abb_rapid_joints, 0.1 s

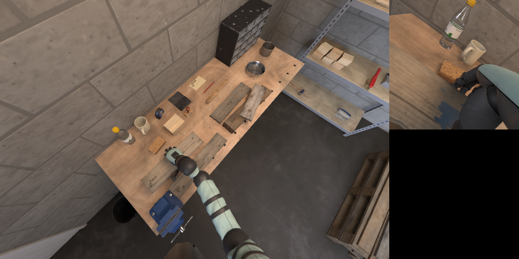R joints 19 -5 89 -19 -46 1, 428 -57 88, 2 4 -100, 100 -1 2, 95, tips 15 -11 123, 25 99 125, 5 100 125, -16 100 122, -38 94 107. Torso joints 573. Base. Camera 238 -41 953, 25 -26 -93, -73 -68 0
MoveAbsJ [18.9,-5.0,89.3,-19.1,-46.2,1.0], vmax, fine, tool0;
g_MoveTo 95.4;
Set_thumb [15.1,-10.8,123.1];
Set_index [25.3,99.5,125.4];
Set_middle [5.0,99.7,125.1];
Set_ring [-15.5,99.7,121.8];
Set_little [-38.0,94.1,106.8];
Set_torso [573.5];
Set_base [0.0,0.0,0.0];

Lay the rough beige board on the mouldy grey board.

MoveAbsJ [19.1,-5.0,89.4,-19.2,-46.4,0.9], vmax, fine, tool0;
g_MoveTo 80.4;
Set_thumb [16.7,18.2,126.2];
Set_index [24.4,82.8,127.7];
Set_middle [5.0,91.7,125.3];
Set_ring [-15.5,94.9,122.7];
Set_little [-37.7,94.2,106.7];
Set_base [0.0,-4.8,0.0];
